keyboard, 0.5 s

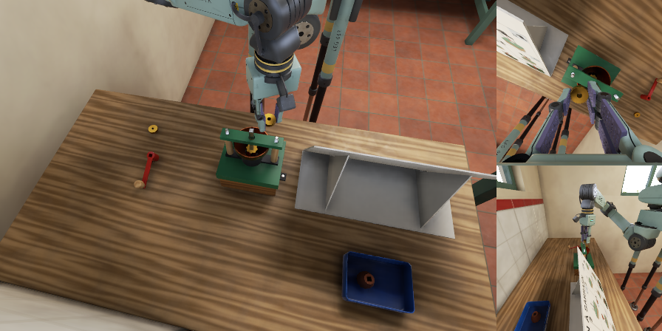R 35 464 361, 0 100 1, -96 0 -26, 28. Base. Camera 725, -2 89 46, 100 2 0

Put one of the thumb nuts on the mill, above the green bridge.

> d18 f28 s12 q7 x9
